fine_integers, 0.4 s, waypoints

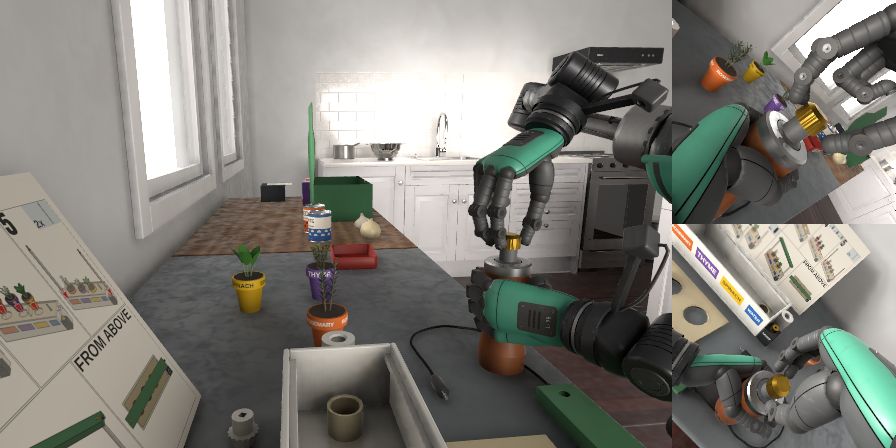R 432 -103 175, 5 2 -100, 94 33 6, 33, tips 15 23 124, 24 71 126, 6 71 125, -10 41 63, -21 40 57. L 427 -145 107, -17 -98 -4, -99 17 1, 8, tips 15 -34 122, 21 -61 123, 4 -53 123, -12 -59 122, -27 -65 109. Base. Camera 679 413 299, -5 -98 -20, -100 6 -1
43238,-10349,17453,17939,25348,698,3271,1463,2300,12450,2366,7060,12572,643,7082,12529,-987,4065,6253,-2144,3964,5749,42742,-14491,10656,11101,-13092,10632,835,1531,-3370,12215,2106,-6065,12339,417,-5344,12251,-1240,-5878,12184,-2737,-6531,10868,0,0,0

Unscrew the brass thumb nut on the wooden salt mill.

43212,-10153,17486,27546,14062,514,1944,1464,3195,12461,2366,6384,12581,643,6219,12568,-986,4064,6570,-2093,3922,5902,42737,-14544,10391,11029,-13032,10693,0,1543,-5004,11721,2005,-5330,12203,416,-5336,12252,-1239,-5932,12180,-2799,-6289,10845,-2,0,-1
